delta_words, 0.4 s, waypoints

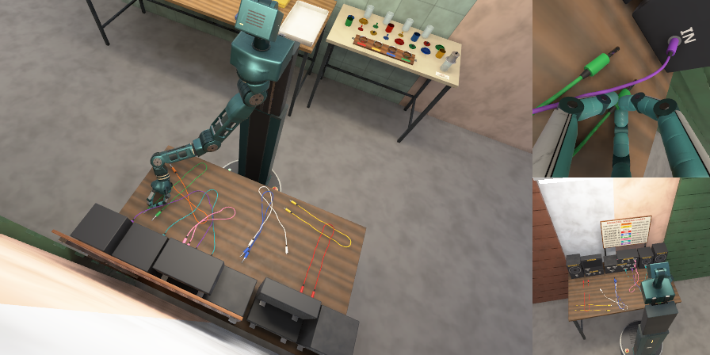R -433 1355 534, -46 65 -61, -89 -38 26, 6, tips 0 -14 152, 5 3 148, -13 7 153. Base. Camera 1374, 10 88 47, 99 -11 0

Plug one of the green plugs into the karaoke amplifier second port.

R right 1 up 3 away 3 tipaway 0 close 6t500509496i499500500m511494494 B500500500
